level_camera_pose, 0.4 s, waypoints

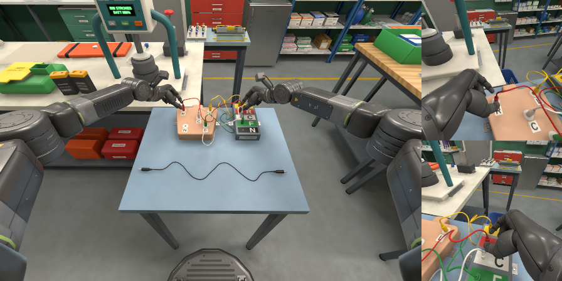R 141 482 607, -56 82 7, 10 -2 99, 11, tips 15 28 124, 15 65 126, 6 43 72, -10 40 65, -22 39 59. L -132 480 615, 57 82 6, 9 1 -100, 12, tips 15 -28 124, 15 -66 125, 6 -44 71, -10 -40 65, -22 -40 57. Base. Head 0 49. Camera 557, 0 76 65, 100 0 0
R535620402444582507510498599011t500500500i500500500m500500500r500500500l500500500 L467620404557582506509501400012t500500500i500500500m500500500r500500500l500500500 B500500500 E500500

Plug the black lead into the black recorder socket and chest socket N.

R542607394461592505509498600011m500500502 L460607396539592505507502400012i500500501m500500503r500500501l500500502
